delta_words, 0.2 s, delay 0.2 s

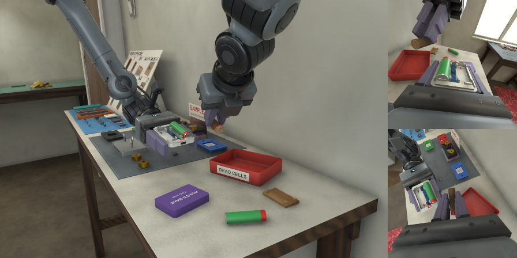R 36 147 616, -19 68 71, 97 0 26, 17. L -43 202 613, 53 20 -82, -84 0 -55, 63. Base. Camera 277, -1 27 96, 100 5 0

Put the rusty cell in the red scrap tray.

R right 61 down 43 away 3 tipnear 5 cw 14 tipright 1 close 17 L right 0 tipaway 0 close 18 B500500500
